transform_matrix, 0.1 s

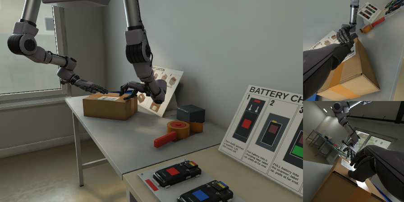R 242 -77 130, -8 70 -71, -7 70 71, 14, tips 16 35 123, 22 65 125, 5 64 125, -12 65 122, -32 65 110. L 202 121 98, 8 -27 -96, -25 92 -29, 29, tips 56 -104 75, 30 -143 97, 5 -151 105, -20 -145 98, -44 -122 85. Base. Camera -823 -673 434, 90 36 -26, 37 -93 1
right matrix: -0.994 -0.070 -0.078 0.242 -0.105 0.702 0.704 -0.077 0.005 0.708 -0.706 0.130; gripper: 0.014; thumb: 0.016 0.035 0.123; index: 0.022 0.065 0.125; middle: 0.005 0.064 0.125; ring: -0.012 0.065 0.122; little: -0.032 0.065 0.110
left matrix: -0.964 -0.255 0.080 0.202 -0.267 0.924 -0.274 0.121 -0.004 -0.286 -0.958 0.098; gripper: 0.029; thumb: 0.056 -0.104 0.075; index: 0.030 -0.143 0.097; middle: 0.005 -0.151 0.105; ring: -0.020 -0.145 0.098; little: -0.044 -0.122 0.085
base: 0.000 0.000 0.000

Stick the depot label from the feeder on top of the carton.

right matrix: -0.994 -0.078 -0.081 0.241 -0.112 0.704 0.701 -0.077 0.002 0.706 -0.708 0.128; gripper: 0.021; thumb: 0.014 0.028 0.124; middle: 0.005 0.064 0.126; ring: -0.013 0.065 0.122
left matrix: -0.961 -0.265 0.079 0.206 -0.276 0.923 -0.268 0.080 -0.002 -0.280 -0.960 0.089; middle: 0.005 -0.152 0.103; ring: -0.020 -0.144 0.098
